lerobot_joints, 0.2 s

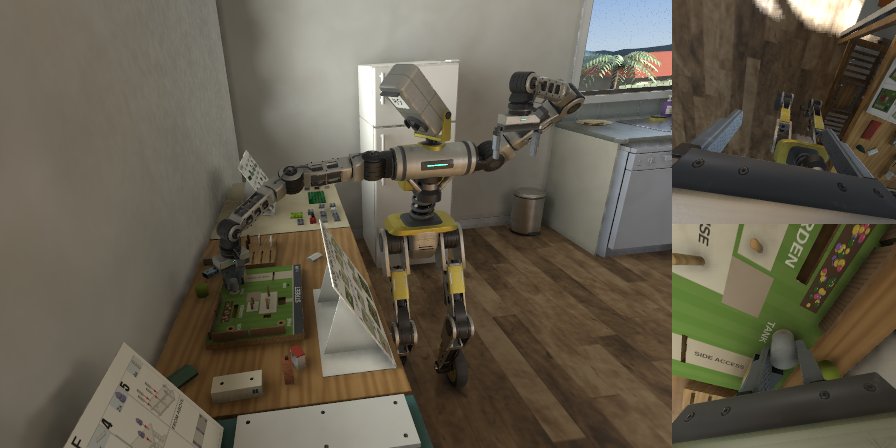R joints 74 86 -103 45 -80 70 -81, 238 -746 840, -13 -11 -99, 64 -77 0, 33. L joints 155 46 -110 111 141 -102 62, 289 182 1223, 0 0 -100, 0 -100 0, 110. Torso joints 404. Base. Camera 1462 -491 1540, -92 8 -39, 11 99 -5
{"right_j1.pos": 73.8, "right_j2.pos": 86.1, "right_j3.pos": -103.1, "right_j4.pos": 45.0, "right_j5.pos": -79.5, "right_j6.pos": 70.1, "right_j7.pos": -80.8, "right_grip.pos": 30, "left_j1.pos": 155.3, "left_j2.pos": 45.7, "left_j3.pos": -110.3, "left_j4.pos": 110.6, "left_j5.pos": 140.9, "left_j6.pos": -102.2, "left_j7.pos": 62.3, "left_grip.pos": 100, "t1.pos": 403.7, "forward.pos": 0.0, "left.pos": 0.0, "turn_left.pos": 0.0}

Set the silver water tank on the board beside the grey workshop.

{"right_j1.pos": 73.6, "right_j2.pos": 86.0, "right_j3.pos": -103.2, "right_j4.pos": 44.8, "right_j5.pos": -79.3, "right_j6.pos": 70.0, "right_j7.pos": -80.8, "right_grip.pos": 0, "left_j1.pos": 155.3, "left_j2.pos": 45.7, "left_j3.pos": -110.3, "left_j4.pos": 110.6, "left_j5.pos": 140.9, "left_j6.pos": -102.2, "left_j7.pos": 62.3, "left_grip.pos": 100, "t1.pos": 403.6, "forward.pos": 0.0, "left.pos": 0.0, "turn_left.pos": 0.0}
